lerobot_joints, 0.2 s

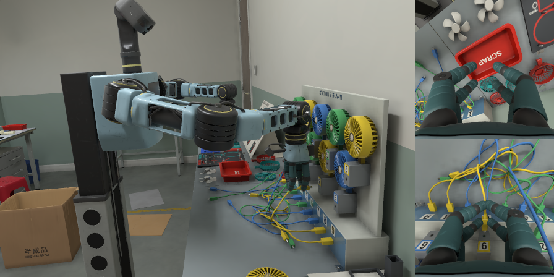R joints 75 33 -81 80 77 -89 -45, 543 -161 927, 1 0 -100, -3 100 0, 0, tips 18 -2 130, 19 6 132, -19 11 131, -19 -10 131. L joints 63 82 -67 126 84 -88 -76, 377 320 964, 0 0 -100, 48 88 0, 26, tips 18 21 131, 19 -21 131, -19 -21 131, -19 21 131. Torso joints 728. Base. Camera 304 -1063 1288, -2 98 -22, 100 0 -7
{"right_j1.pos": 75.4, "right_j2.pos": 33.1, "right_j3.pos": -80.6, "right_j4.pos": 80.3, "right_j5.pos": 77.2, "right_j6.pos": -88.7, "right_j7.pos": -45.2, "right_grip.pos": 0, "right_thumb_x.pos": 18.1, "right_thumb_y.pos": -2.2, "right_thumb_z.pos": 130.2, "right_index_x.pos": 18.6, "right_index_y.pos": 6.4, "right_index_z.pos": 131.7, "right_middle_x.pos": -18.6, "right_middle_y.pos": 10.7, "right_middle_z.pos": 131.2, "right_ring_x.pos": -18.6, "right_ring_y.pos": -10.2, "right_ring_z.pos": 130.9, "left_j1.pos": 62.6, "left_j2.pos": 82.3, "left_j3.pos": -67.4, "left_j4.pos": 125.6, "left_j5.pos": 84.0, "left_j6.pos": -88.2, "left_j7.pos": -76.1, "left_grip.pos": 23, "left_thumb_x.pos": 18.5, "left_thumb_y.pos": 21.0, "left_thumb_z.pos": 131.4, "left_index_x.pos": 18.6, "left_index_y.pos": -20.9, "left_index_z.pos": 131.1, "left_middle_x.pos": -18.6, "left_middle_y.pos": -20.7, "left_middle_z.pos": 131.2, "left_ring_x.pos": -18.6, "left_ring_y.pos": 20.9, "left_ring_z.pos": 131.0, "t1.pos": 728.0, "forward.pos": 0.0, "left.pos": 0.0, "turn_left.pos": 0.0}

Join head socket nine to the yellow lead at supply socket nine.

{"right_j1.pos": 75.3, "right_j2.pos": 33.0, "right_j3.pos": -80.6, "right_j4.pos": 79.9, "right_j5.pos": 76.9, "right_j6.pos": -88.3, "right_j7.pos": -45.3, "right_grip.pos": 0, "right_thumb_x.pos": 18.2, "right_thumb_y.pos": 29.6, "right_thumb_z.pos": 105.4, "right_index_x.pos": 18.6, "right_index_y.pos": -39.7, "right_index_z.pos": 86.4, "right_middle_x.pos": -18.6, "right_middle_y.pos": -35.1, "right_middle_z.pos": 89.6, "right_ring_x.pos": -18.6, "right_ring_y.pos": 35.3, "right_ring_z.pos": 90.2, "left_j1.pos": 62.6, "left_j2.pos": 82.2, "left_j3.pos": -67.4, "left_j4.pos": 125.6, "left_j5.pos": 84.1, "left_j6.pos": -88.2, "left_j7.pos": -76.1, "left_grip.pos": 23, "left_thumb_x.pos": 18.4, "left_thumb_y.pos": 20.8, "left_thumb_z.pos": 131.3, "left_index_x.pos": 18.6, "left_index_y.pos": -21.4, "left_index_z.pos": 131.4, "left_middle_x.pos": -18.6, "left_middle_y.pos": -20.6, "left_middle_z.pos": 131.2, "left_ring_x.pos": -18.6, "left_ring_y.pos": 20.9, "left_ring_z.pos": 131.0, "t1.pos": 728.1, "forward.pos": 0.0, "left.pos": 0.0, "turn_left.pos": 0.0}
